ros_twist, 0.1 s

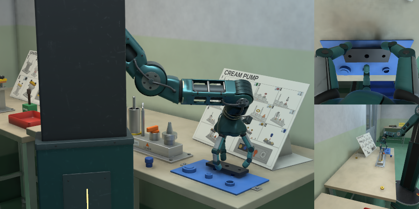R 70 -457 886, 0 0 -100, -100 -2 0, 81, tips 0 -49 152, 42 24 152, -43 25 152. Base. Camera -1322 74 1397, 95 -21 -22, -21 -98 0

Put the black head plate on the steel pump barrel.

twist: {linear: {x: 0.002, y: 0.002, z: -0.024}, angular: {x: 0.00, y: 0.00, z: 0.00}}
gripper: {position: 0.082}
thumb: {thumb_x: 0.000, thumb_y: 0.000, thumb_z: 0.000}
index: {index_x: 0.000, index_y: 0.000, index_z: 0.000}
middle: {middle_x: 0.000, middle_y: 0.000, middle_z: 0.000}
cmd_vel: {linear: {x: 0.000, y: 0.000}, angular: {z: 0.00}}
